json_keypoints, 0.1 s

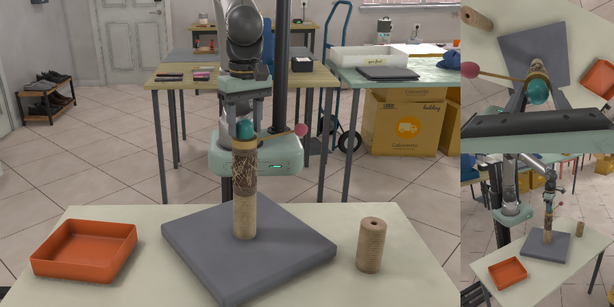R 490 0 322, 0 0 -100, 42 -91 0, 51. Base. Camera 1335 -32 641, -91 0 -41, 1 100 -2
{"arm": {"points": [489.1, 0.6, 441.9, 474.4, 32.7, 321.8, 504.7, -31.9, 322.0]}, "base": [0.0, 0.0, 0.000]}

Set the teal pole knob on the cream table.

{"arm": {"points": [489.6, -0.2, 441.7, 490.8, 36.0, 321.9, 488.4, -35.3, 321.6]}}
